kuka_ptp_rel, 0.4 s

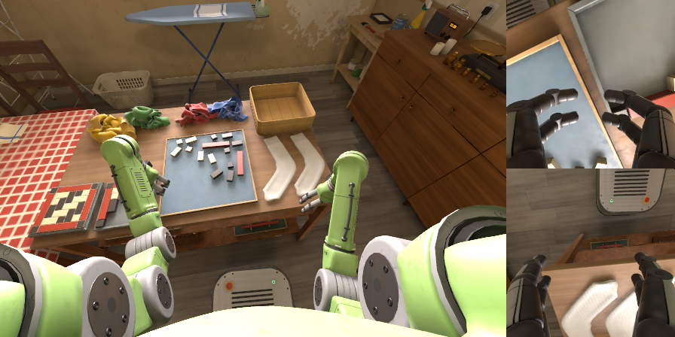R joints 17 -39 64 89 65 -154 -42, 359 -285 71, 0 0 -100, 0 100 0, 126, tips 18 -74 147, 18 74 147, -18 74 147, -18 -74 147. L joints 22 6 28 80 116 152 -14, 485 363 48, 0 1 -100, 31 95 1, 33, tips 18 25 130, 18 -25 131, -18 -25 131, -18 25 131. Torso joints 688. Base. Camera 102 -5 741, 55 -4 -84, -8 -100 0

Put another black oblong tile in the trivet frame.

L: PTP_REL {A1 -12.21, A2 0.92, A3 -0.82, A4 -0.29, A5 0.83, A6 -0.72, A7 1.71}
L: GRIP(33.9)
